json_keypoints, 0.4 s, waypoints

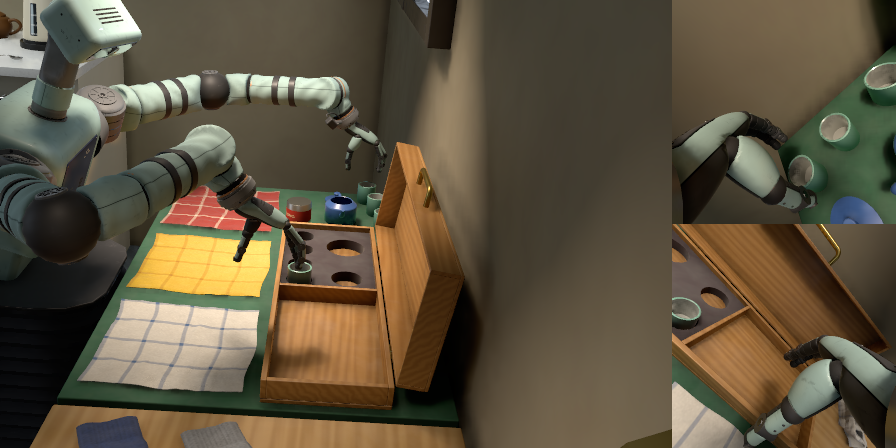R 529 -221 934, 0 0 -100, 100 0 0, 81, tips 13 -10 103, 18 89 104, 3 90 105. L 718 430 882, -1 -1 -100, -100 -8 1, 64, tips 13 -1 104, 17 -78 105, 3 -78 106. Base. Camera 590 -1326 1483, 4 92 -40, 100 -1 8
{"right": {"points": [529.0, -220.8, 1054.5, 478.4, -220.8, 934.6, 579.0, -220.8, 934.3], "thumb": [12.6, -10.3, 103.3], "index": [17.8, 89.0, 104.3], "middle": [3.4, 89.6, 105.3]}, "left": {"points": [719.3, 430.8, 1001.6, 676.6, 426.6, 881.9, 760.2, 433.1, 881.3], "thumb": [12.7, -1.4, 104.5], "index": [17.4, -77.8, 105.3], "middle": [3.0, -77.9, 105.7]}, "base": [0.0, 0.0, 0.000]}

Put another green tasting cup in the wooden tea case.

{"right": {"points": [529.4, -221.4, 1054.2, 478.6, -221.2, 934.4, 579.2, -221.2, 934.0]}, "left": {"points": [731.8, 447.5, 952.5, 690.3, 443.0, 832.4, 773.7, 451.7, 832.6], "thumb": [12.7, -1.3, 104.5], "index": [17.4, -78.0, 105.3], "middle": [3.0, -78.1, 105.7]}, "base": [0.1, 0.1, 0.000]}
